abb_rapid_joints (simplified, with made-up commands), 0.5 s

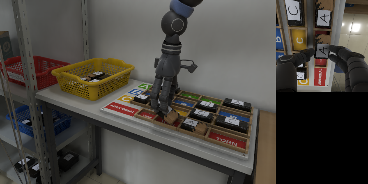R joints 84 73 -123 120 -57 -20 -54, 478 -471 76, 0 0 -100, -99 -11 0, 40, tips 0 -32 177, 15 27 178, -15 33 178. Torso joints 888. Base. Camera -123 -772 398, 76 52 -39, 59 -81 5
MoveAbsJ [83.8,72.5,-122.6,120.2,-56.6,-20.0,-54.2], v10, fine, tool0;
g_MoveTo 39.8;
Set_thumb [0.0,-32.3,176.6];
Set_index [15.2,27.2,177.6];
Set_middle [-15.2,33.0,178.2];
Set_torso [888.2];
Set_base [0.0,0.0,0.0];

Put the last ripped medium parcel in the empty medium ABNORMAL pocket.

MoveAbsJ [80.6,70.7,-122.8,117.6,-53.2,-20.8,-55.9], v50, fine, tool0;
g_MoveTo 24.8;
Set_thumb [0.0,-26.3,175.4];
Set_index [15.2,25.6,177.6];
Set_middle [-15.2,25.9,177.4];
